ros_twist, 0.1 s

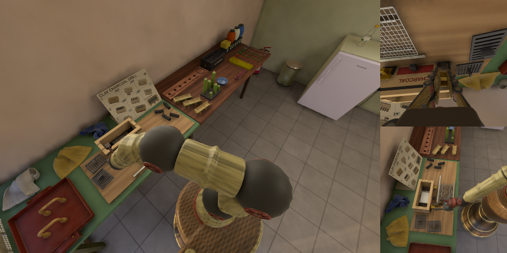R 607 237 100, 62 9 -78, -11 99 3, 16. Base. Camera 31 147 947, 44 -38 -81, -66 -76 0

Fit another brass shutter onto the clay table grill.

twist: {linear: {x: 0.024, y: 0.003, z: -0.033}, angular: {x: -0.08, y: -0.04, z: 0.10}}
gripper: {position: 0.007}
cmd_vel: {linear: {x: 0.000, y: 0.000}, angular: {z: 0.00}}
